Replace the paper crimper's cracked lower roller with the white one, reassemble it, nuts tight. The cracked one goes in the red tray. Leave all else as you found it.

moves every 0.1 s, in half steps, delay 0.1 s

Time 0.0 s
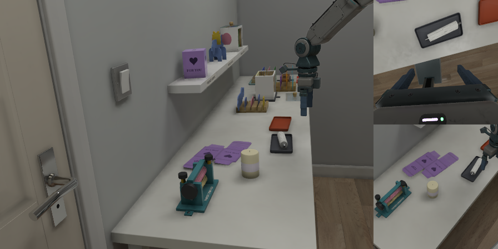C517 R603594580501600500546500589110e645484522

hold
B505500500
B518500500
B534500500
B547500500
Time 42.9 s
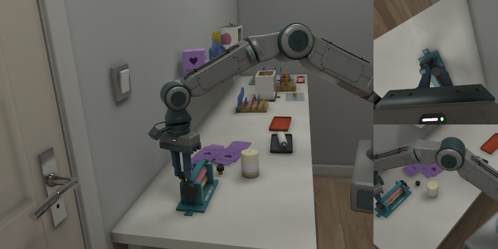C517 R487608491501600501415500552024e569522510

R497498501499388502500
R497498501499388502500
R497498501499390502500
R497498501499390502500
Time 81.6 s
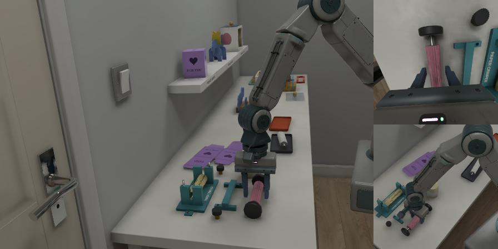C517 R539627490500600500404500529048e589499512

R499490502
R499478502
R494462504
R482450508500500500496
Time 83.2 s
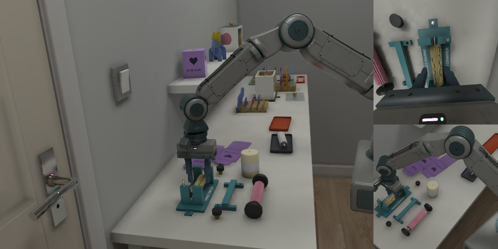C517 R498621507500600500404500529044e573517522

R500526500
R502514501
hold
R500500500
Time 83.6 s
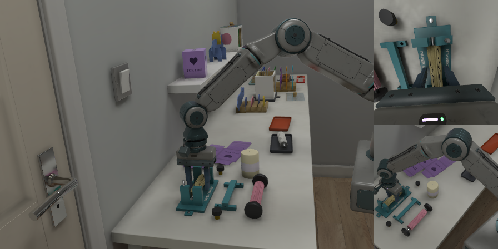C517 R498626507500600500404500529044e571520522

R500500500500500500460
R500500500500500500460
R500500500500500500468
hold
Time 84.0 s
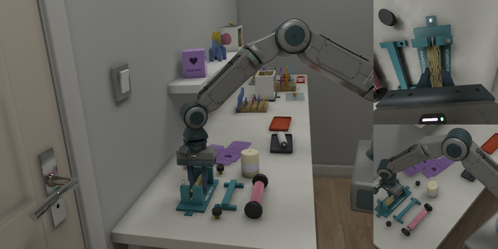C517 R498626507500600500404500529029e571520522

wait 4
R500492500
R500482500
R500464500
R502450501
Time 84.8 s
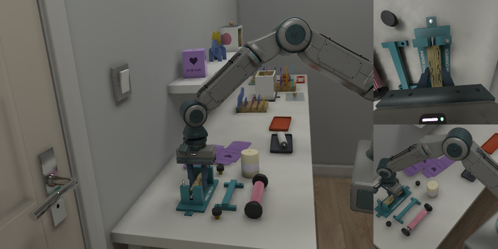C517 R498624507500600500404500529029e571519522

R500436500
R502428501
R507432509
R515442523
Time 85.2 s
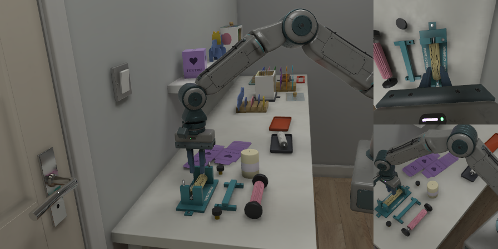C517 R498611507500600500404500529006e575514522

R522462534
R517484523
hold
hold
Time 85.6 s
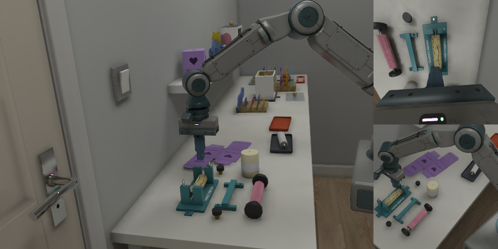C517 R501604512500600500404500529000e581508524

R500500500
hold
R500500500500500500540
R497506497500500500540
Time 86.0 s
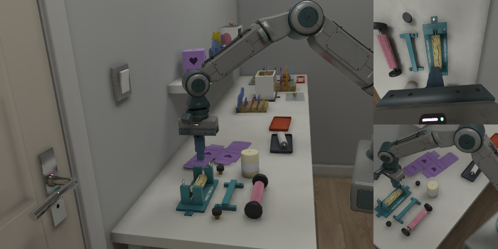C517 R501604512500600500404500529000e581508524

R496512494500500500531
R492524488
R489534483
R488544481
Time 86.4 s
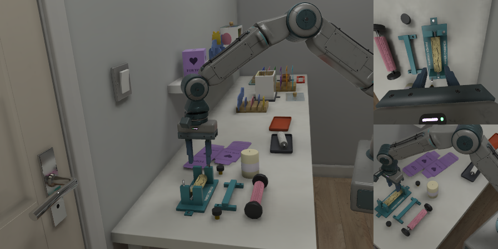C517 R500608510500600500404500529044e579510523

R489548483
R493552489
R495552496
R498548499
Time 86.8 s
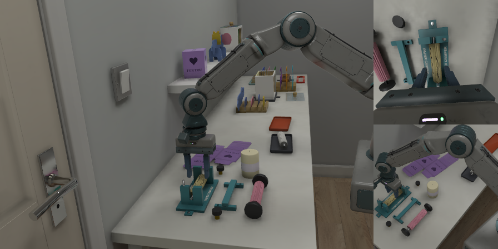C517 R498618507500600500404500529044e574515522

R500542500
R501528498
R501516498
R500506500
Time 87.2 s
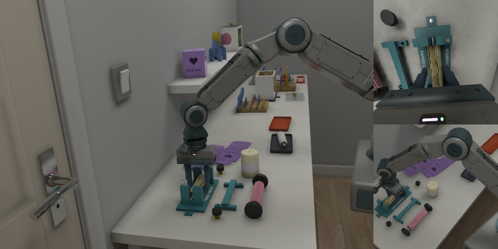C517 R498626507500600500404500529044e571519522

hold
R500500500500500500460
R500500500500500500460
R500500500500500500471
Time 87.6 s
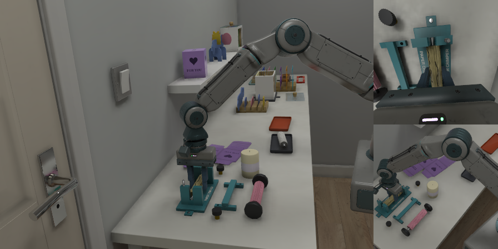C517 R498626507500600500404500529029e571520522

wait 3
R500492500
R500482500
R500464500
R502450501
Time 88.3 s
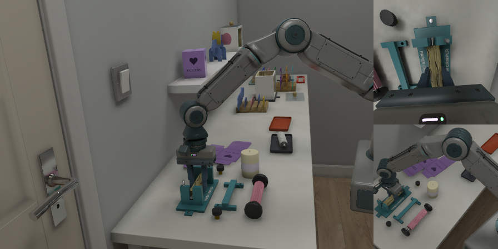C517 R498625507500600500404500529029e572519522

R502434501
R502428501
R507430509
R515440523
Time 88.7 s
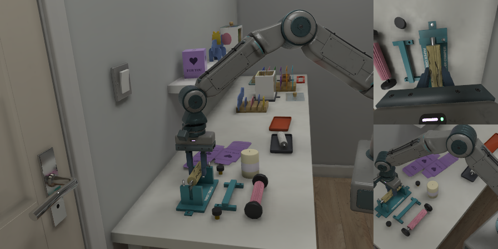C517 R498613507500600500404500529029e576514522

R529456543
R541472562
R552486579
R558492590
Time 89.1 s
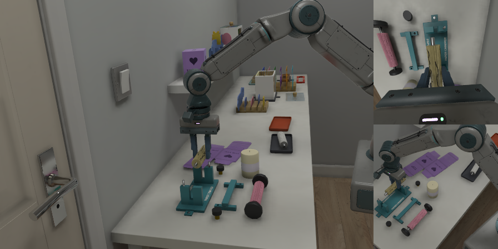C517 R503603515500600500404500529029e583507526

R563496596
R563496596
R563496594500502500500
R561496593
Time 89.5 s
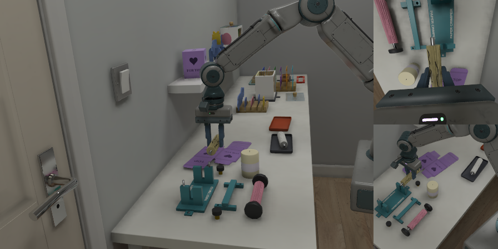C517 R516602534500600500404500529029e593500534

R563496594
R563496596
R563498596
R561500595
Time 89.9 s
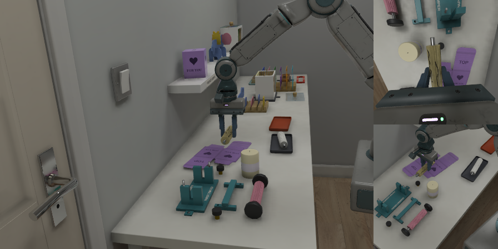C517 R529601553499600500405500530029e603495540

R561502595501502498500
R561502593
R563506594
R563508594
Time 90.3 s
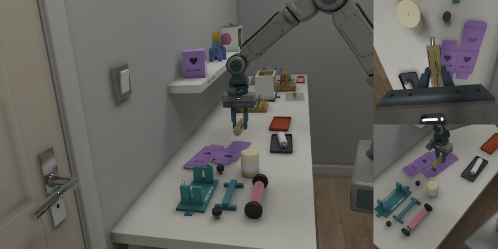C517 R541602572500600500405500531029e610494547

R563512596
R561512595
R561510593
R561508593502502501500
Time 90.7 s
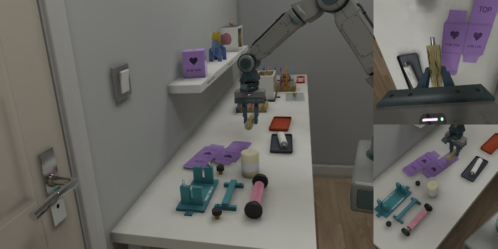C517 R554604592500600499405500531029e615495554

R561510593
R561510595
R561510595
R563510594
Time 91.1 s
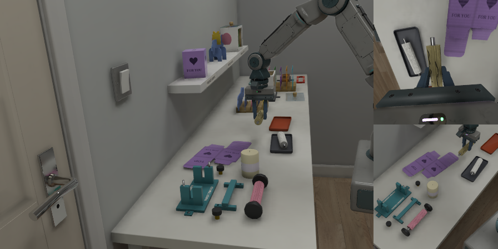C517 R567606611500600500405500531029e621498562

R563510594
R562510591500502500500
R555510582
R546508571
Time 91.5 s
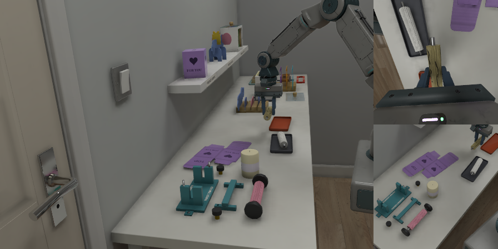C517 R580609631500600500405500532029e626503572

R532504550
R520502531
R510500514
hold
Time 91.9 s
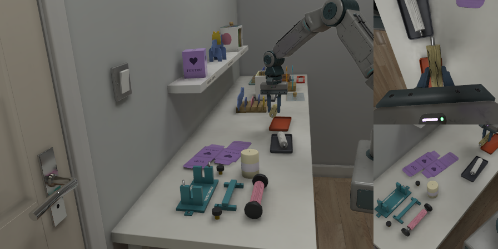C517 R587610642499600500405500532029e629507578

hold
hold
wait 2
R504504508
R511510517
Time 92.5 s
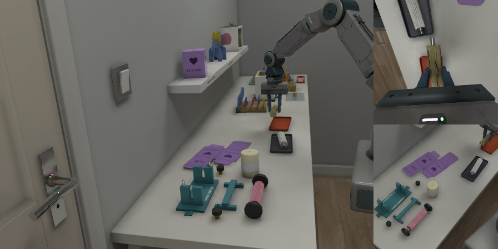C517 R587610643500600500405500532029e629508578

R523522536500502500500
R532532552
R538544565500504500500
R539548568
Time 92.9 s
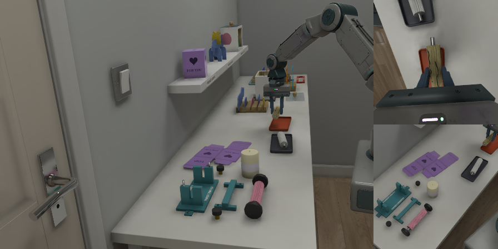C517 R592616651500600500406500533029e630512583

R534546557
R526542539500502500500
R513536522
R505528508
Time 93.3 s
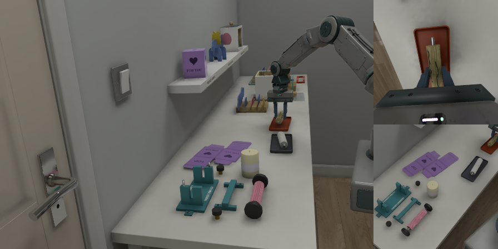C517 R599625661500600499406500535029e632523591

R501518503
R500510500
hold
hold
